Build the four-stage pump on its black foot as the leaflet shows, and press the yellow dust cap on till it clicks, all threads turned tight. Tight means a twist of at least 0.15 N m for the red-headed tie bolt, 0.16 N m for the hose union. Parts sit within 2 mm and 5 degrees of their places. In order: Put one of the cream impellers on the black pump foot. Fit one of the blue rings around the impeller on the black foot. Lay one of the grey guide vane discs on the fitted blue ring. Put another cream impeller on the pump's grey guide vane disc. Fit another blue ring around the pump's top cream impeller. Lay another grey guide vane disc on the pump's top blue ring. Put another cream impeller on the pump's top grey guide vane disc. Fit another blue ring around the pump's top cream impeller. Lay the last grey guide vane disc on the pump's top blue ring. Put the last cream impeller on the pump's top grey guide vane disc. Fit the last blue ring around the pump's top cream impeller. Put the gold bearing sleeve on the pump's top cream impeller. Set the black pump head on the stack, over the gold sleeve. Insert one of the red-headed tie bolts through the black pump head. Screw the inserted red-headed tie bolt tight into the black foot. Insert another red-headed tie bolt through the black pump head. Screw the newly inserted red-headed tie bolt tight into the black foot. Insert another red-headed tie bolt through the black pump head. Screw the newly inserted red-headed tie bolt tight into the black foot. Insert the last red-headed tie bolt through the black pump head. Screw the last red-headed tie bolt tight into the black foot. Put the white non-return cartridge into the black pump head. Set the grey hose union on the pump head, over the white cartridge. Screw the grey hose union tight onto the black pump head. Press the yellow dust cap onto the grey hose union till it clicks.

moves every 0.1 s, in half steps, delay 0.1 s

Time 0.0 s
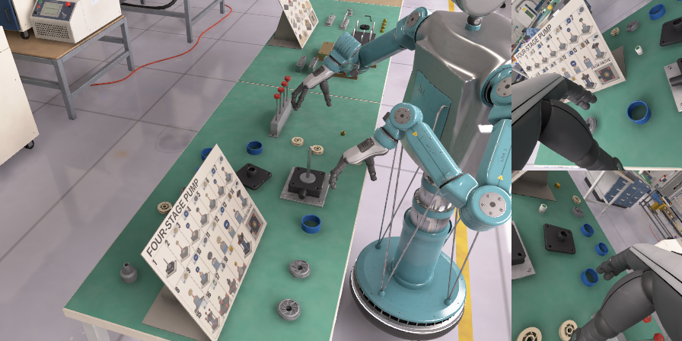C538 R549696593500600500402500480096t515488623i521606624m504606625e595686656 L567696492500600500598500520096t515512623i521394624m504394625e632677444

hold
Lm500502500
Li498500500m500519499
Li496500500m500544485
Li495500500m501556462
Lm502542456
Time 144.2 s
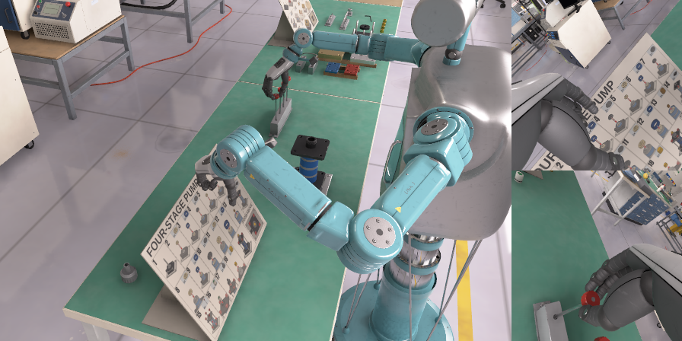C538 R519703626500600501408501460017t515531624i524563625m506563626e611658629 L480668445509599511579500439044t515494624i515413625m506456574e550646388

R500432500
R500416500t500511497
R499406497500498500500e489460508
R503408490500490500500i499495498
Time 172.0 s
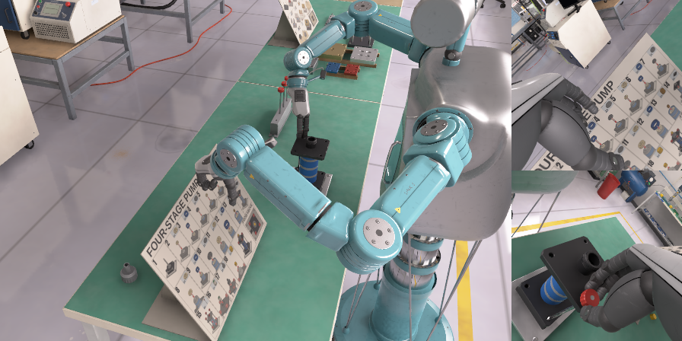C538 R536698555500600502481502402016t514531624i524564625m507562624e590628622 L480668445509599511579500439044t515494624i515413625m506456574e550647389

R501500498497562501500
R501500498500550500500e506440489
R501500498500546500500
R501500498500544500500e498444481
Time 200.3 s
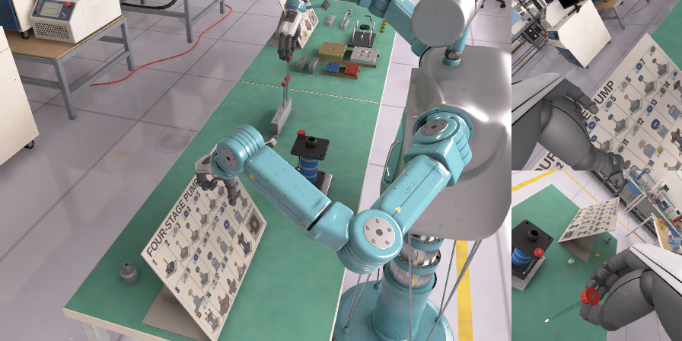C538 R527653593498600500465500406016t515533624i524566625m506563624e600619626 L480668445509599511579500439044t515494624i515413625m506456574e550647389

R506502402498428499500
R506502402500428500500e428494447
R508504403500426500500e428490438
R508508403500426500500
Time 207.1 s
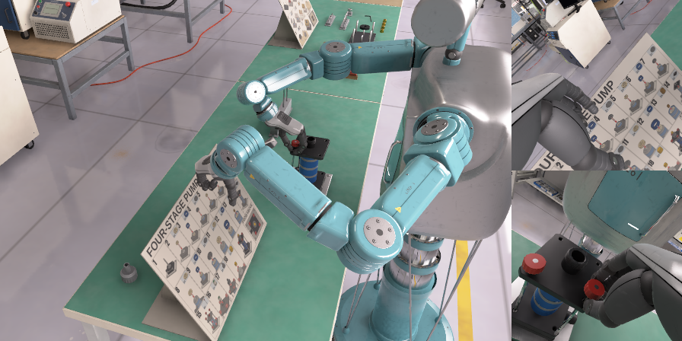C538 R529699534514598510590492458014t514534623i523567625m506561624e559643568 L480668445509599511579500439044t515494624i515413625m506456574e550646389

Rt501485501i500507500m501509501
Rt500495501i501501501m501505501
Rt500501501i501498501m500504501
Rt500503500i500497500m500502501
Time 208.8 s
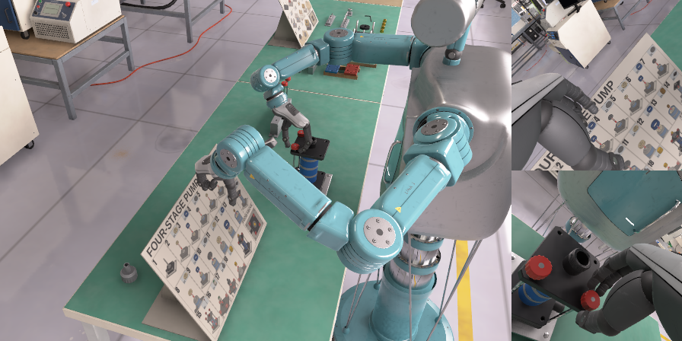C538 R530698536498599488586496449032t515523624i523571625m506570625e565642591 L480668445509599511579500439044t515494624i515413625m506456574e550646388

hold
hold
hold
hold
R500502500
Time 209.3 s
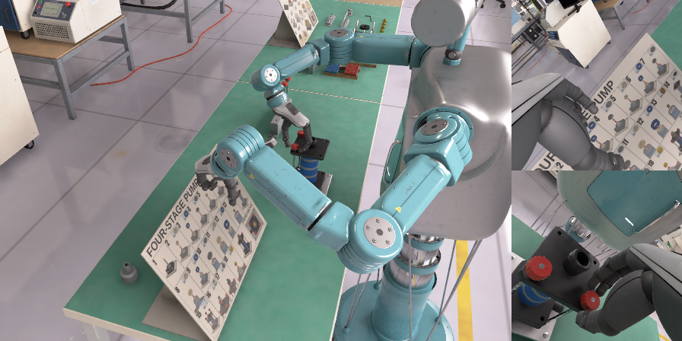C538 R530698536498599488586495449032t515523624i523571625m506570625e565642591 L480668445509599511579500439044t515494624i515413625m506456574e550646389

hold
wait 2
Rt500505500i500496500m500495500
hold
Rt500505500i500496500m500495500
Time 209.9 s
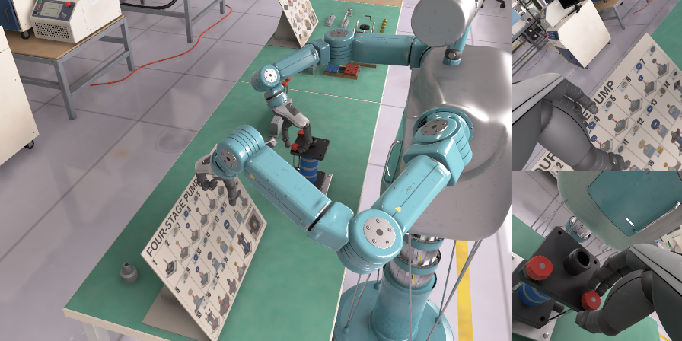C538 R530699536498599488586495449028t515525624i523569625m506568625e565643591 L480668445509599511579500439044t515494624i515413625m506456574e550646389

Rt500505500i500496500m500495500
Rt500505500i500496500m500495500
Rt500499500i500496500m500498500
Ri500498500m500501500
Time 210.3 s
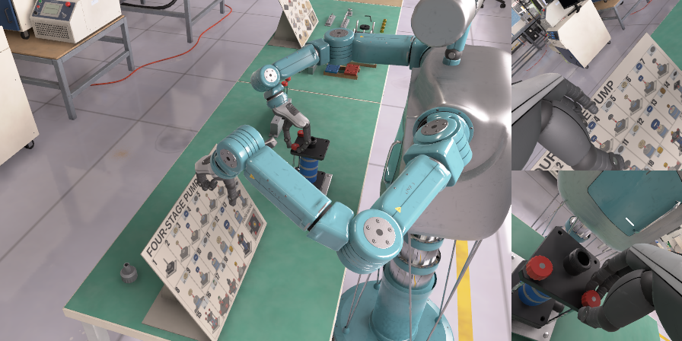C538 R530698536498599488586495449020t515529625i523564625m506564626e565643591 L480668445509599511579500439044t515494624i515413625m506456574e550646389

Rt500507498m500497498
Rt501515496i500497499m500494498
hold
Rt501511497i499496498
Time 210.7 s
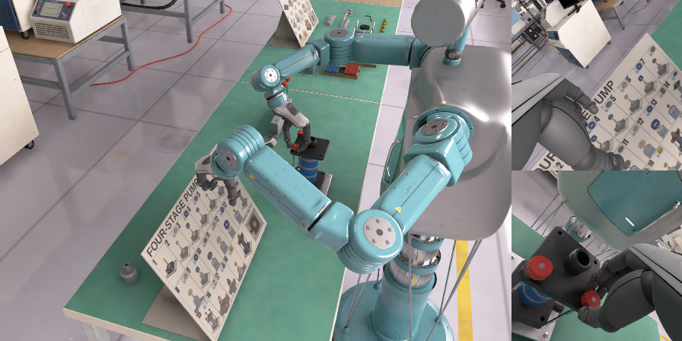C538 R530699536498599488586495449018t516531624i524564625m506563625e565643591 L480668445509599511579500439044t515494624i515413625m506456574e550646388

R500498500i499495498
R499494502m500493497
R501488503t500511497
R501486503
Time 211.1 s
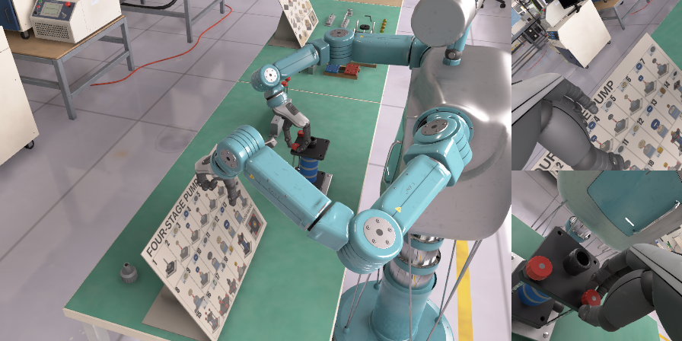C538 R530698536498599488586495449017t516531624i524564625m507563625e565642591 L480668445509599511579500439044t515494624i515413625m506456574e550646388

R500488500
R499488497507500499500m499494498
R500490496514500498500t500512497
R499492493517500498500
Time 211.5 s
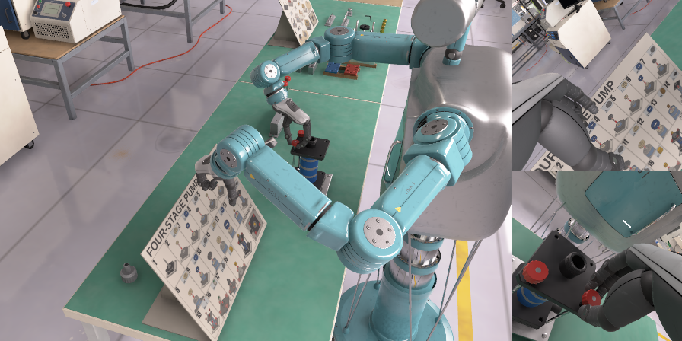C538 R530695536498600491586497449017t516531624i524564625m506563625e564640590 L480668445509599511579500439044t515494624i515413625m506456574e550646389

R499494493515500497500i499495499
R500496496
R499498497503500499500
hold
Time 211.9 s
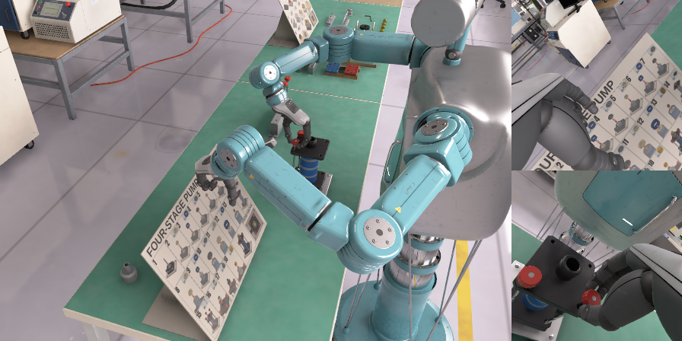C538 R530694536500600500586500449017t516531624i524564625m506563625e563639586 L479668445509599511579500439044t515494624i515413625m506456574e550646388

R500500500
hold
R500504500499500497500
R499506502497500496500
R497506501497500496500
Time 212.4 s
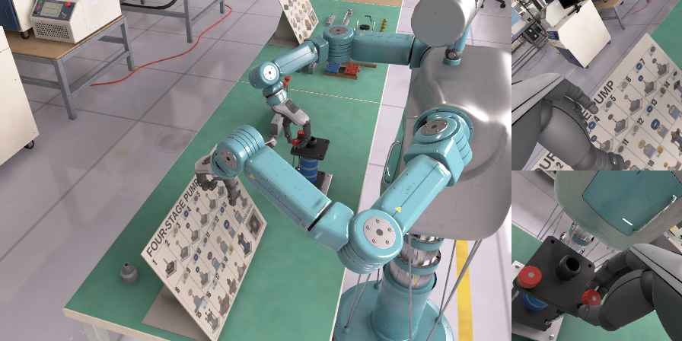C538 R530694536501600500586499449017t516531624i524564625m506563625e562639586 L480668445509599511579500439044t515494624i515413625m506456574e550646389

R497504501497500496500
hold
hold
hold
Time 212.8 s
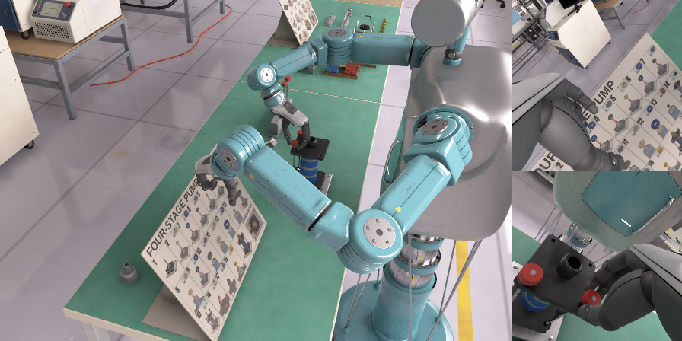C538 R530695536503600498586496449017t516531624i524564625m506563625e562640585 L480668445509599511579500439044t515494624i515413625m506456574e550646388

R499504502
R499508502t499512496m500493497
R500508500501500498500
R500508500e497498494
R500508500
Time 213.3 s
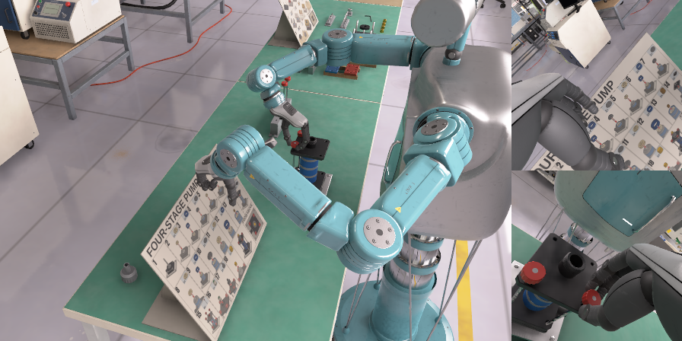C538 R530697536504600498586496449017t516531624i524564625m506563625e562641584 L480668445509599511579500439044t515494624i515413625m506456574e550647389

R500508500i499494498
Rm500491497
hold
Rt500513496i499493498m500490496
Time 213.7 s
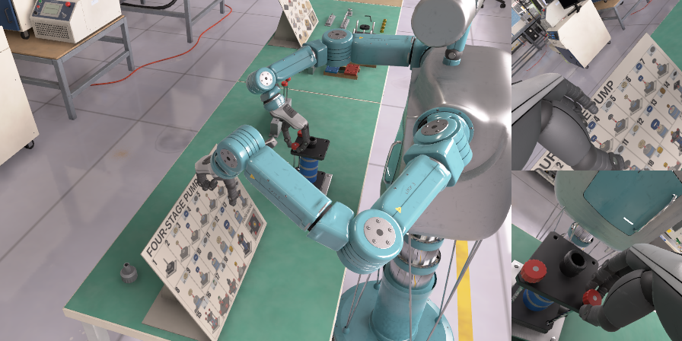C538 R530698536504600498586496449017t515532624i524564625m506564626e562641584 L480668445509599511579500439044t515494624i515413625m506456574e550647388

hold
R499502502500508500500t500515496
R500502500503548504500i499492498m500489496
R501500498505590507500e538488592
R501500498503610506500t500516495
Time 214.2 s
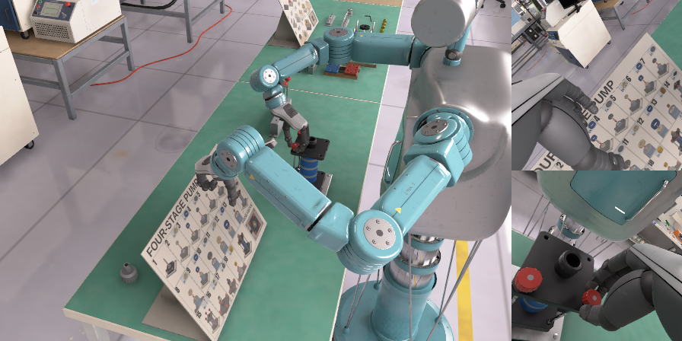C538 R530698536501600500564500423016t515532624i524563625m507563625e566640594 L480668445509599511579500439044t515494624i515413625m506456574e550647389

R500502500501614503500e557478595
R499502502500614500500
R497500501498610499500e546444555
R497500501497590501500
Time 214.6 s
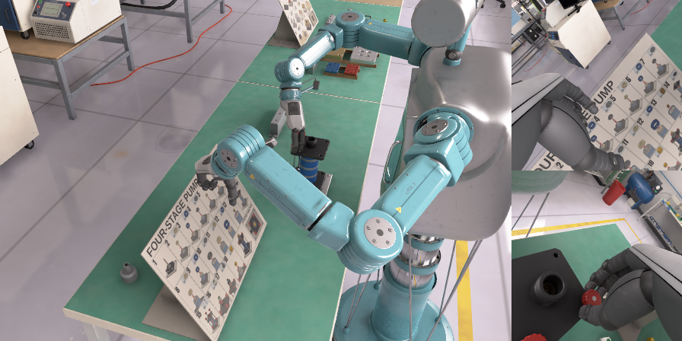C538 R531698536500600501487501401016t515531624i524563625m507563625e577632610 L480668445509599511579500439044t515494624i515413625m506456574e550647388

R497500501497568501500e518432509
R497502501499556502500
R499502502500554500500e500440482
R502502501498556499500e503484499
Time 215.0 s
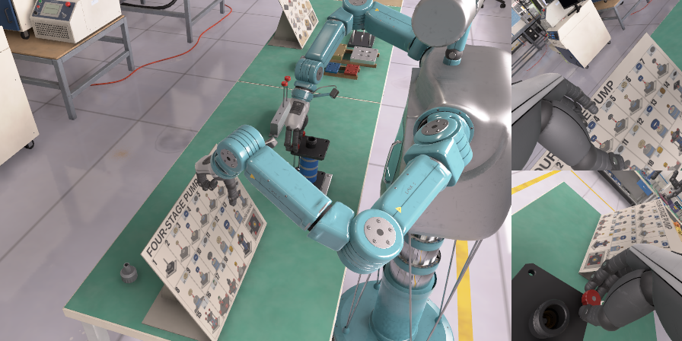C538 R531698536500600501445501417016t515531624i524563625m507563625e579618610 L480668445509599511579500439044t515494624i515413625m506456574e550646388

R500502500498558499500e504530513 Le500502500
R500502500500560500500t501517495m499490496e502562519
R499502502502562501500e495566509
R499502502502578501500
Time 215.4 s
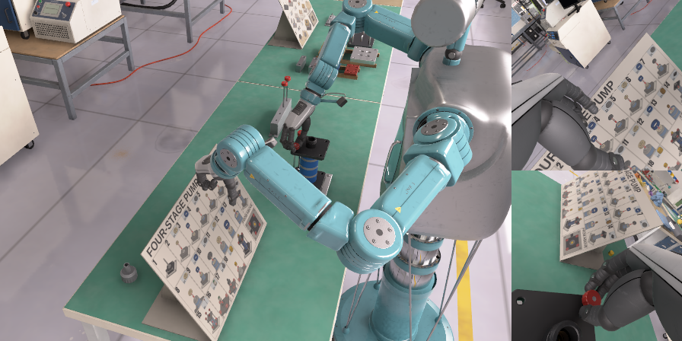C538 R531698535500600500414500448016t515531624i524562625m506563625e579628612 L480668445509599511579500439044t515494624i515413625m506456574e550647389

R500502500500600500500
R500502500500612500500e446522434
R500502500500616500500e440510415
R500502500502616501500e443508405
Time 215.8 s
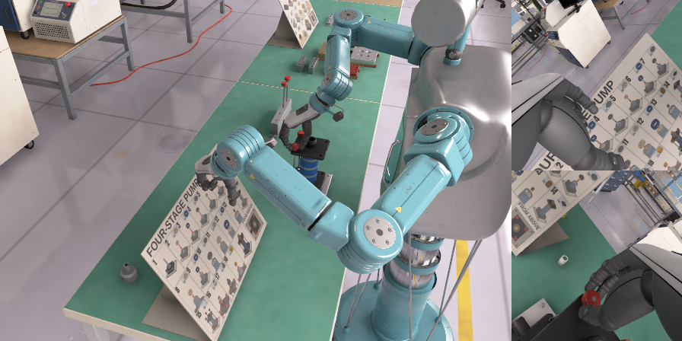C538 R531698535500600499403501524016t515531625i524562625m506562625e569633600 L480668445509599511579500439044t515494624i515413625m506456574e550647389

R500502500502614501500e453516404
R500502500501614498500e463492406
R500502500501610498500e472466407
R502500501503576499500e484468435
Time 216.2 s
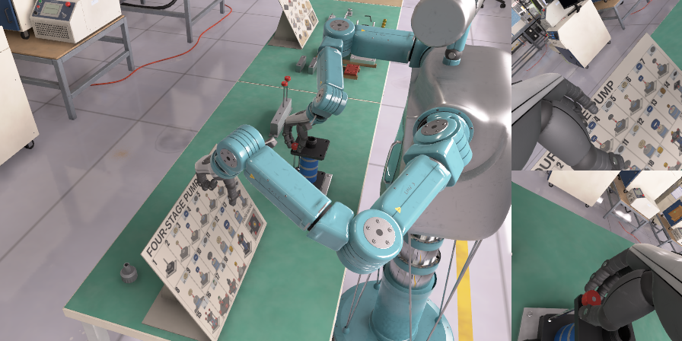C538 R531698535500600499453501588016t515531625i524562625m506562625e561631580 L480668445509599511579500439044t515494624i515413625m506456574e550647389

R502500501502532501500
hold
hold
Rt501515495i498494498m500492497
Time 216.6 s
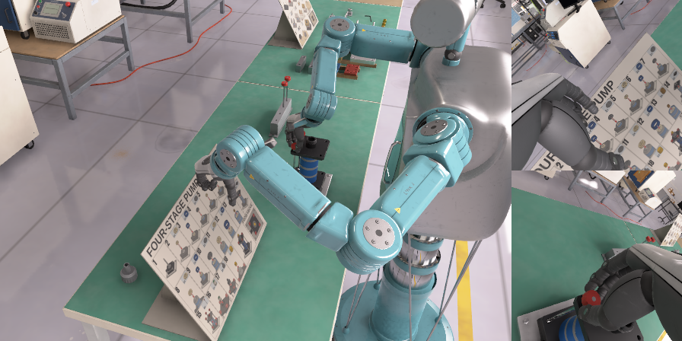C538 R531698535500600500467500594016t515531625i524562625m506562625e560629577 L479668445509599511579500439044t515494624i515413625m506456574e550647389

Rt500506498i499498499m500497498
R502500501t500499500i500501500m500501500
R502496501500492500500t500499500
R500490500498450499500t500499500i500502500m500502500
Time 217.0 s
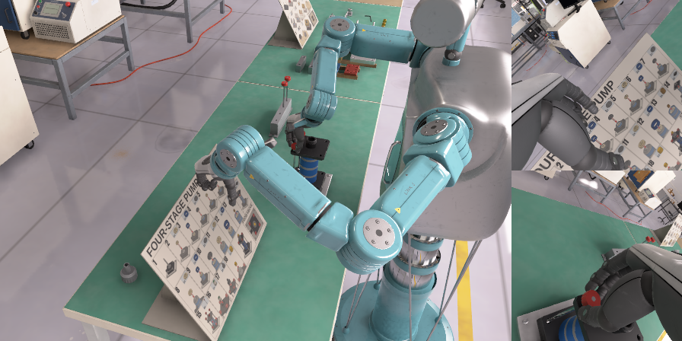C538 R531697535500600501465499594020t516529625i524564625m506564625e560629577 L479668445509599511579500439044t515494624i515413625m506456574e550647389

R500488500498406499500t500498500i500502500m500502500e522460558
R501488503500386500500t500495500i500504500m500505500e532458577
R502490501500382500500t499495500i500504500m500505500e541468586
R500496500498380499500t499497500e551478596
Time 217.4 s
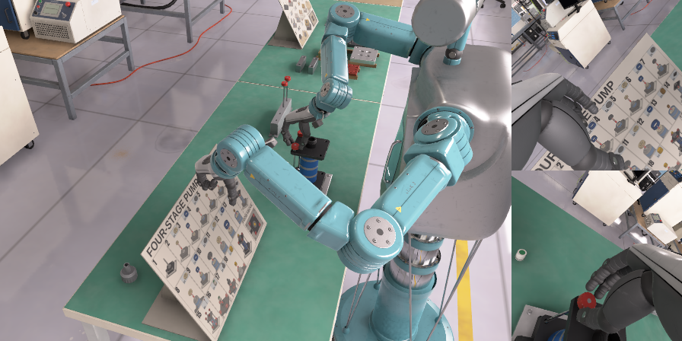C538 R531695535500600501410500543028t515525625i524568625m506568625e566621592 L480668445509599511579500439044t515494624i515413625m506456574e550646388

R499498502498380499500t500499500
R499500502498386499500
R500500500498392499500e547484558 Le498500499
R497500501497410501500t500501500
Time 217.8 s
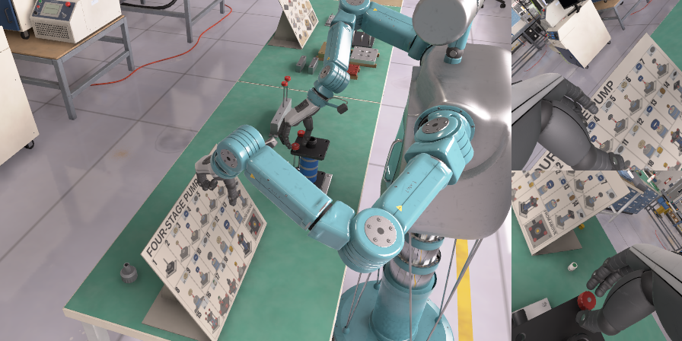C538 R531695536501600501408502460030t515524625i524569625m506570625e577618608 L480668445509599511579500439044t515494624i515413625m506456574e550646388

R498498499497434501500e517468507
R498498499497448501500e506454488
R497498501498452499500e500462482
R496498500500452500500e499506502
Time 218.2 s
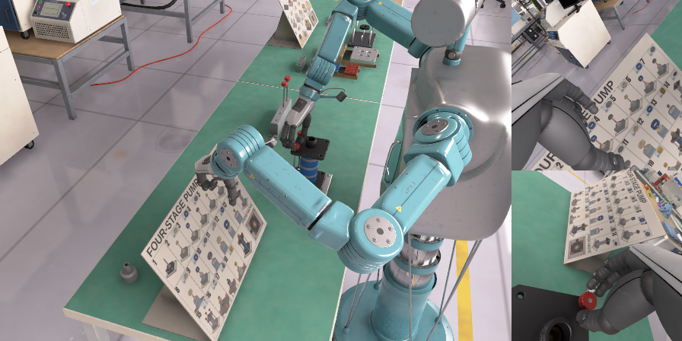C538 R531695536501600500434501425030t515524625i524569625m506570625e579611607 L480668445509599511579500439044t515494624i515413625m506456574e550646388

R496500500499448502500e498566526
R499502502500444500500e501598537
R502500501500442500500e499600524
R503500499500438500500e491594504
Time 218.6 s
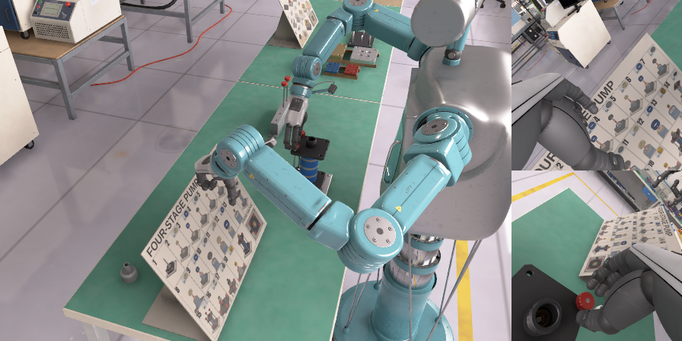C538 R530695536500600500468500405030t515525625i524569625m506570625e579628612 L480668446509599511579500439044t515494624i515413625m506456574e550646388

R500500500500418500500
R497502501500396500500
R496502498500384500500
R500500496500382500500
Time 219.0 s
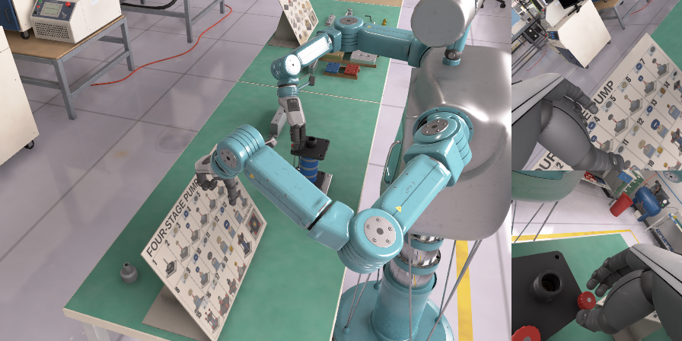C538 R530695536500600500538500407030t515525625i524569625m506570625e571641603 L479668445509599511579500439044t515494624i515413625m506456574e550646388

R500502496502382501500e443498392
R498506499502380501500e451484387
R496510500504380502500
R495514497504388502500
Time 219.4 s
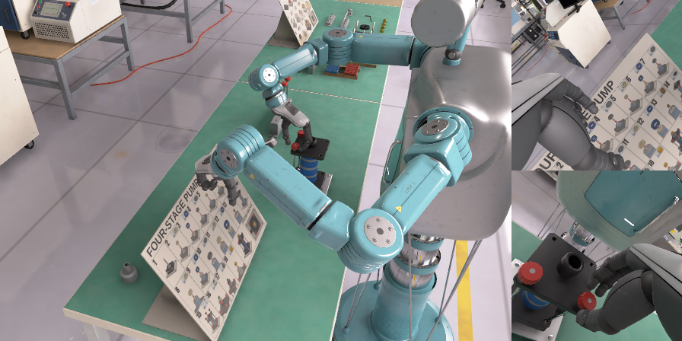C538 R530696535501600498596499471030t515525625i524569625m506570625e561641580 L480668445509599511579500439044t515494624i515413625m506456574e550646388

R496508498504426502500
R497504501504470502500
hold
R499500502
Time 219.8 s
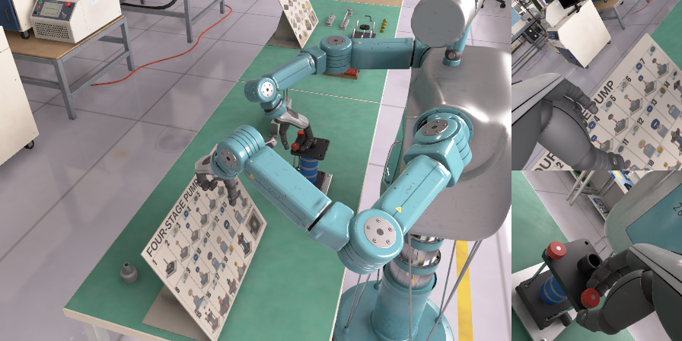C538 R530698535501600499600499503030t515525625i524569625m506570625e559641572 L480668445509599511579500439044t515494624i515413625m506456574e550646388

hold
Rt500503500i500499501m500498500
Rt500506500i500496501m500495500
R500500500i500495500m500495500
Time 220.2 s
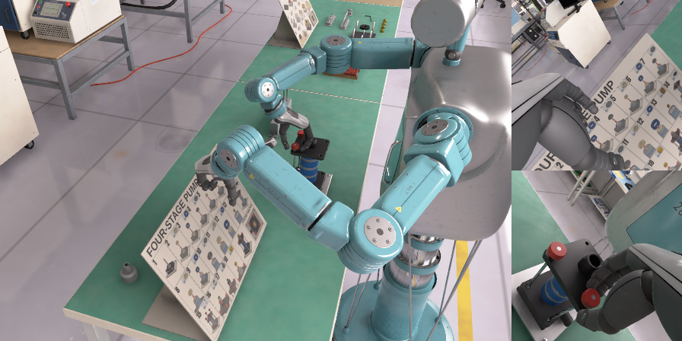C538 R530697535500600500600500503026t515527625i524568626m506568625e559641572 L480668445509599511579500439044t515494624i515413625m506456574e550646388

Rt500506500i500493500m500495500
R503500499t500502500i500497500m500499500
Rt500504499i499496499m500498499
Rt501512496i499493498m500495498
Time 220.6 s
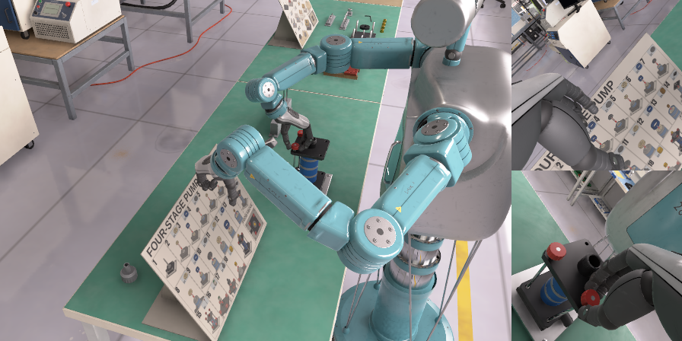C538 R530697535500600500600500503019t515530625i524565626m506565625e559641573 L480668445509599511579500439044t515494624i515413625m506456574e550646388

R502500501500502500500t501518494i498491497m500492497
R502500501500506500500i498491497
R500500500500544500500t501519494i498489497m500492497
R500500500500588500500e516508565
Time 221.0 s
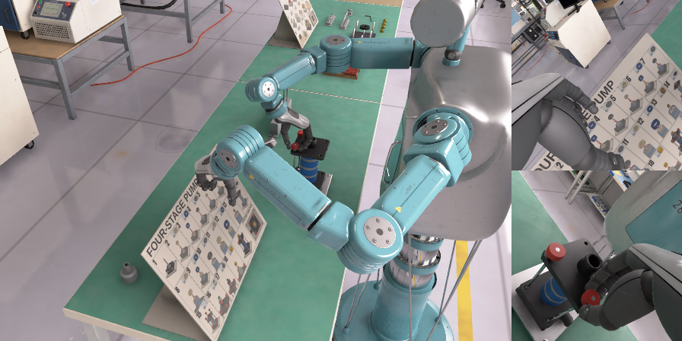C538 R530698535500600500599500489017t515532624i524564626m507563625e560641575 L479668445509599511579500439044t515494624i515413625m506456574e550646388

R502500501500612500500t502518494
R499500502500616500500m499492497
R499500502500618500500e549502609
R500500500500618500500
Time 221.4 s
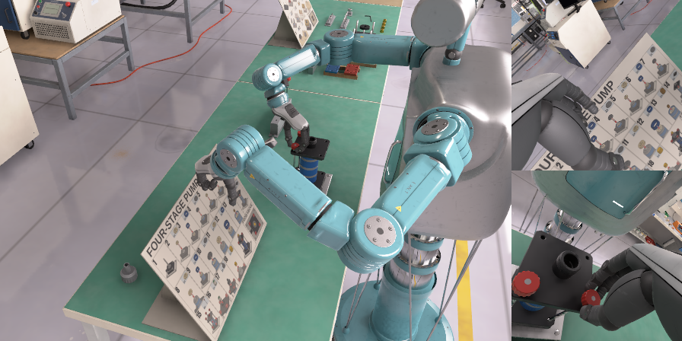C538 R530698536500600501558501418016t514532624i524563626m506563625e567643596 L480668445509599511579500439044t515494624i515413625m506456574e550646388

R500500500497614501500e559482591
R499500502497610501500
R500500500497596501500e540454550
R500500500500578500500
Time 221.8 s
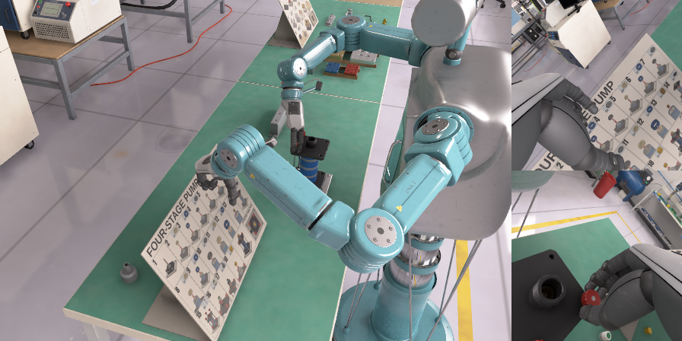C538 R530698536500600501482501402016t514532624i524563626m506563625e578636612 L480668445509599511579500439044t515494624i515413625m506456574e550646388

R500500500500568500500t504519494
R500500500500566500500e508444502
R500500500498564499500
R500500500498564499500
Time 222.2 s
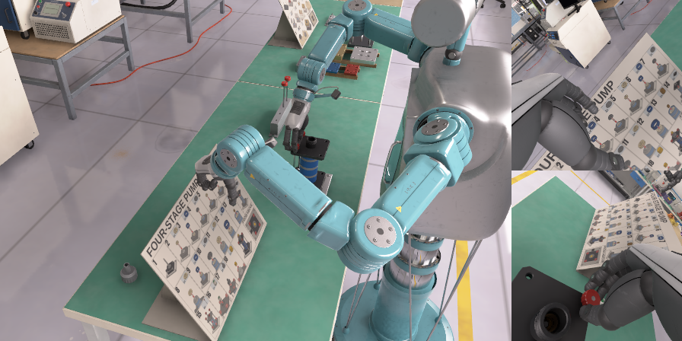C538 R531698536500600501438501422016t515532624i524563626m506563625e580626613 L480668445509599511579500439044t515494624i515413625m506456574e550646388

R500500500500564500500
R500502500500574500500
R500502500500590500500t504517495m500494498e472522472
R500500500500604500500
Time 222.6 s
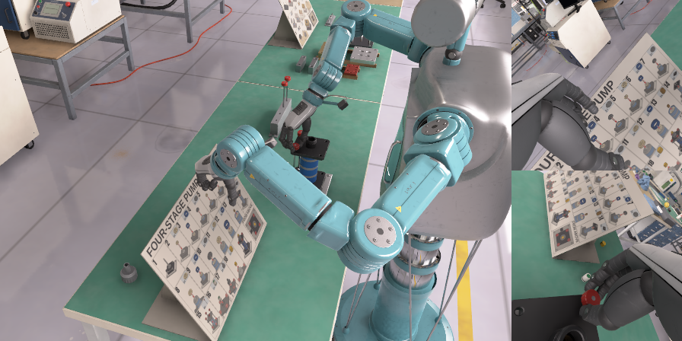C538 R531698536501600500406501467016t515532624i524563626m506563625e577629611 L480668445509599511579500439044t515494624i515413625m506456574e550646388

R498500499500614500500e444518426
R498502499502618501500t503516495i498491497
R498500499502620501500t503516495m500495498e444524403
R498500499503620499500t503515495i499492497e453514399
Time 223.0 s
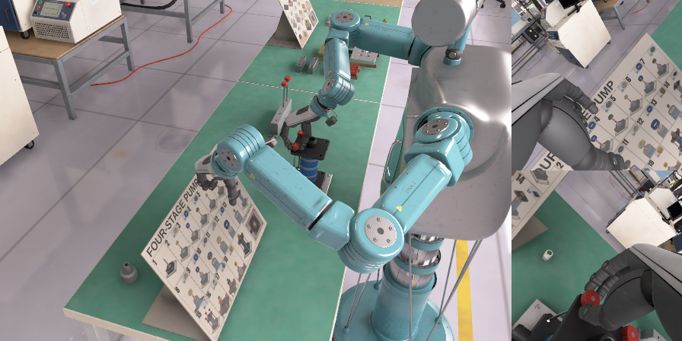C538 R531698535500600499413500549016t515531625i524563626m506562625e566634594 L480668445509599511579500439044t515494624i515413625m506456574e550646388

R498502499501618498500e463482397
R501500498502604501500t503517494e475464413
R501500498502562501500t504519494i498491498m500494498
R500500500i498490497
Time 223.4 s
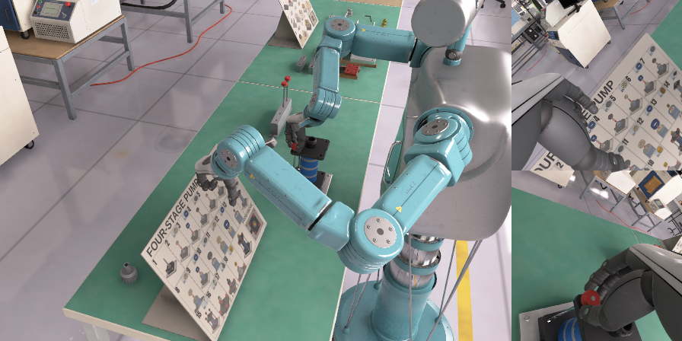C538 R531698535499600500465500594016t515532624i525563626m506563625e560630577 L479668445509599511579500439044t515494624i515413625m506456574e550646388

hold
Rt504519494
Rt502513496i498493498m500496498
Rt500503500i499499500m500499500
Rt500499500i500501500m500501500
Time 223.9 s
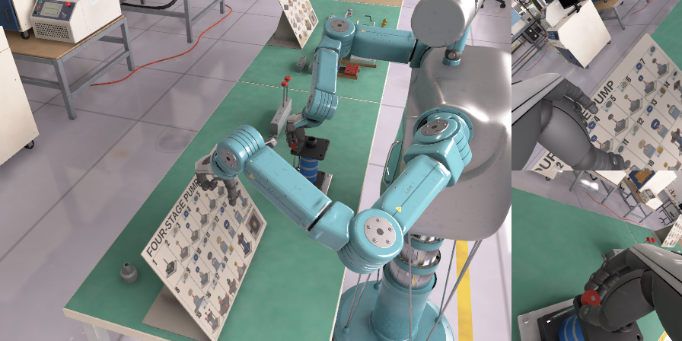C538 R531698535500600500466500594018t515530625i524564626m506563625e560630577 L480668445509599511579500439044t515494624i515413625m506456574e550646388

R500498500t500499500i500502500m500502500
R500496500500486500500t500499500i500502500m500502500e503484504
R499492502500442500500t500498500i500502500m500503500
R499488502500402500500t500495500i500505500m500505500
R501490503500386500500t500494500e533464580
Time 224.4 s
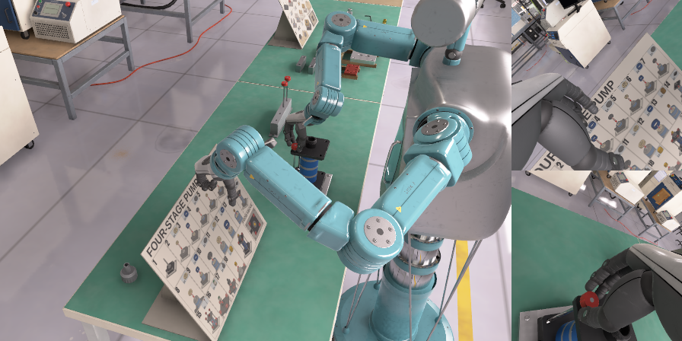C538 R531696535500600500432500574025t515527625i524567626m506567625e563625584 L480668445509599511579500439044t515494624i515413625m506456574e550646388

R501494503500382500500t500497500i500503500e543466590
R500496500499382497500
R500498500499384497500e558488593
R499500502498386499500i499499499 Le499504502
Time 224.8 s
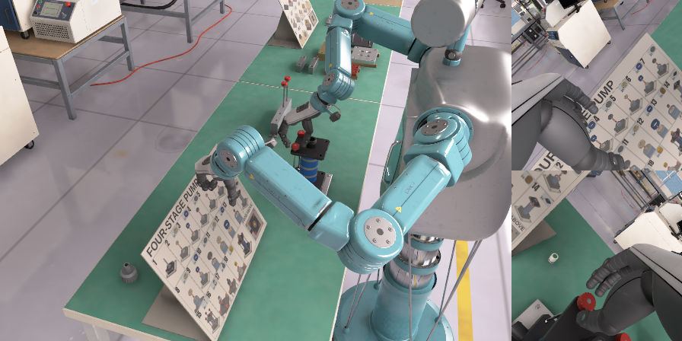C538 R531695535501600501400501496031t515524625i524570626m506570625e573620603 L479668445509599511579500439044t515494624i515413625m506456574e550645388

R501500503498394499500e548480552
R497500501497416501500
R496496500497438501500e513464500
R500500500498450499500
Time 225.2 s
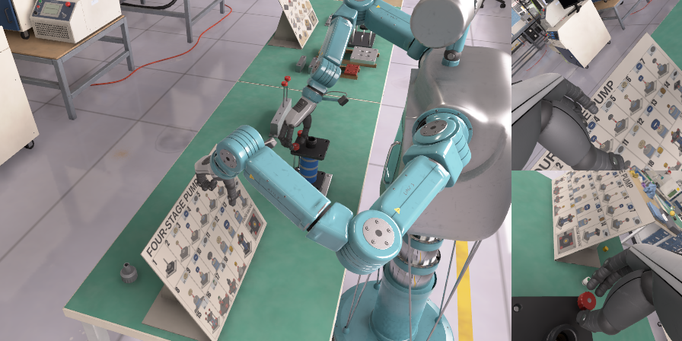C538 R531695536500600501423501436030t515524625i523569625m506570625e579615609 L479668445509599511579500439044t515494624i515413625m506456574e550647389

R499500502498452499500
R496500500500452500500e499516506
R494500499499448502500e500568527
R500502500500444500500e498598530
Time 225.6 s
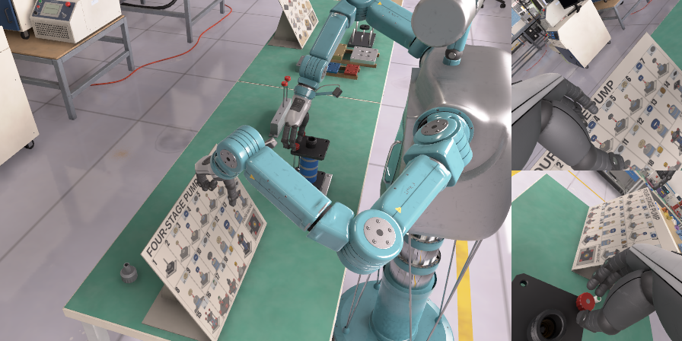C538 R530695535500600500451500413030t515524625i523569625m506570625e579618610 L479668445509599511579500439044t515494624i515413625m506456574e550647389

R502500501500442500500e495598518
R500500500500436500500e488594498
R499500502500414500500
R500502500500392500500
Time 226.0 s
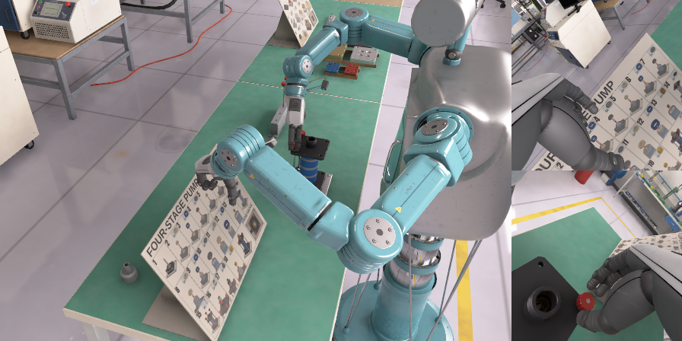C538 R530695536500600500500500400030t515524625i523569625m506570625e576637610 L480668445509599511579500439044t515494624i515413625m506456574e550646389

R499500497500382500500
R497502496502380501500
R499504497502382501500e445492393
R498506499502382501500
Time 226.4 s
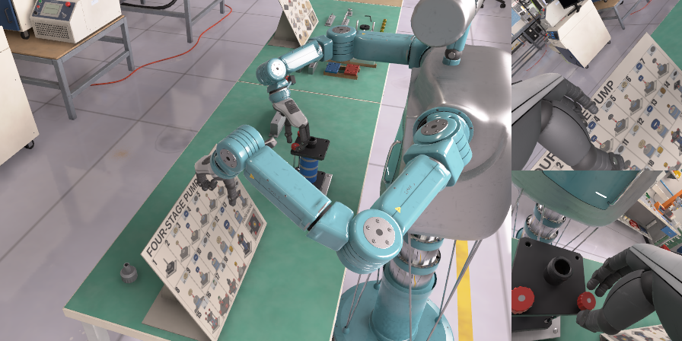C538 R530696535500600499577499436030t515524625i523569625m506570625e564641590 L479668445509599511579500439044t515494624i515413625m506456574e550647389

R496510500504382502500e465488389
R496514498504392502500e478496408
R496508498504434502500
hold
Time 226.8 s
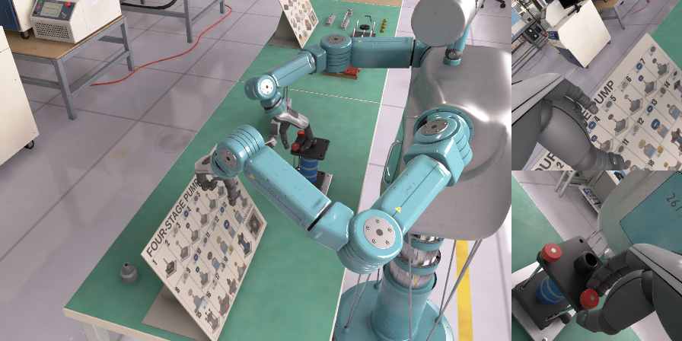C538 R530698535501600499600499502030t515524625i523569625m506570625e559641573 L480668445509599511579500439044t515494624i515413625m506456574e550647389

hold
hold
hold
hold
